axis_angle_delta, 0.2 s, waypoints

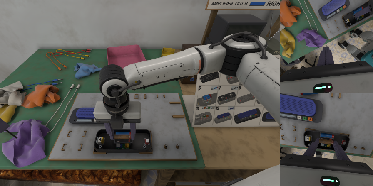R 394 -47 63, 0 1 -100, -34 -94 -1, 64. L 435 246 225, 0 0 -100, -64 -77 0, 2. Base. Head -19 45. Camera 147 -27 524, 67 -23 -71, -33 -94 0

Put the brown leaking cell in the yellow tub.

right position: 0.0 0.0 5.0; rotation: -0.29 0.58 0.76 0.7; gripper: 5.4
left position: 0.0 0.0 0.0; rotation: -0.27 0.01 0.96 0.2; gripper: 0.0
base: 0.0 0.0 0.0
